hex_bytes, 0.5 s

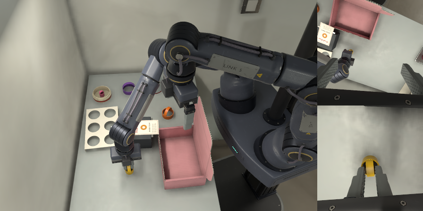R -134 1038 565, 0 100 0, 99 0 15, 17. L 46 610 504, 0 100 0, 35 0 -94, 110. Base. Camera 1085, -1 76 65, 100 1 0

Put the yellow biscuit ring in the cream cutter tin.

80680377E81580681BFFF800800800800800800000800800800
